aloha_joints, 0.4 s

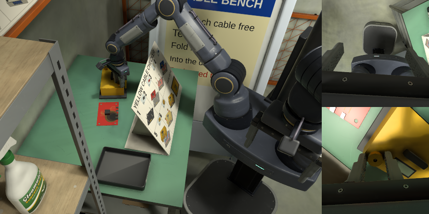R joints 75 31 6 84 -13 47 -58, 208 -666 82, 0 0 -100, -8 -100 0, 32. L joints -32 25 3 55 -19 111 30, 437 90 510, 0 0 -100, 0 -100 0, 110. Torso joints 577. Base. Camera 828 98 987, -52 -42 -74, -66 75 4
[-0.554, 0.437, 0.056, 0.952, -0.331, 1.940, 0.515, 1.00, 1.310, 0.549, 0.099, 1.458, -0.232, 0.812, -1.019, 0.29, 0.577, 0.000, 0.000, 0.000]

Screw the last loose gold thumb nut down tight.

[-0.554, 0.437, 0.056, 0.953, -0.332, 1.940, 0.515, 1.00, 1.442, 0.565, 0.296, 1.455, -0.378, 0.837, -1.842, 0.29, 0.577, 0.000, 0.000, 0.000]
